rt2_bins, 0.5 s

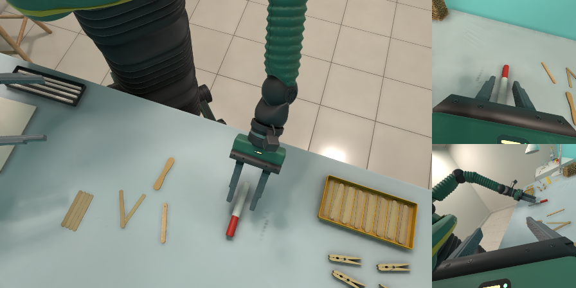R 372 -302 198, 31 93 -22, 89 -36 -27, 110. L 703 1 42, 51 -56 -65, -74 -67 0, 44. Camera 813 -120 747, -34 17 -92, 46 89 -1

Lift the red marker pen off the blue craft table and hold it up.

0 128 128 128 128 128 128 0 127 126 119 128 128 129 167
